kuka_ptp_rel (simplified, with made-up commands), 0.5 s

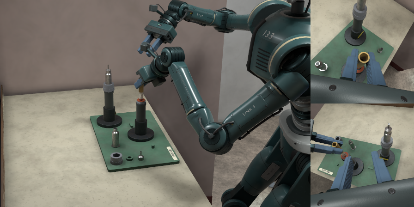R joints 57 63 -45 119 -99 58 4, 502 -183 287, 56 56 -61, 71 -70 -1, 34. L joints 45 8 -43 105 -145 82 11, 513 -63 211, 50 -54 -68, -74 -68 0, 16. Torso joints 411. Base. Camera 446 1577 895, 1 -91 -42, -100 -2 2

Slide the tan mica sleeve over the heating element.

L: PTP_REL {A1 -2.55, A2 0.95, A3 -1.53, A4 -1.05, A5 -1.47, A6 -3.48, A7 -0.76}
L: GRIP(15.0)
